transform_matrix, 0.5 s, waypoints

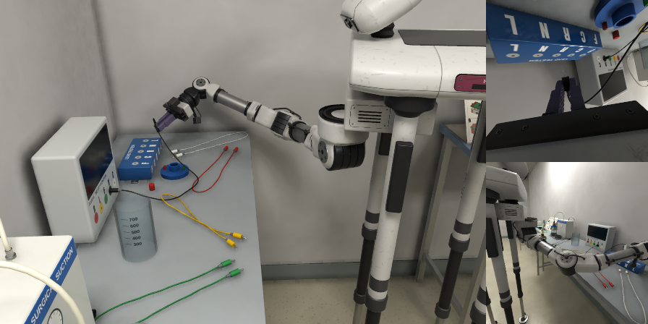R 881 -235 130, 51 74 -44, -82 57 1, 11. Base. Camera 254 1060 688, 21 -87 -45, -97 -23 -2
matrix: -0.253 -0.823 0.509 0.881 -0.357 0.568 0.742 -0.235 -0.899 0.006 -0.437 0.130; gripper: 0.011
base: 0.000 0.000 0.000

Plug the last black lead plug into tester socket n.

matrix: -0.189 -0.761 0.620 0.944 -0.218 0.648 0.729 -0.236 -0.957 0.002 -0.289 0.108; gripper: 0.000
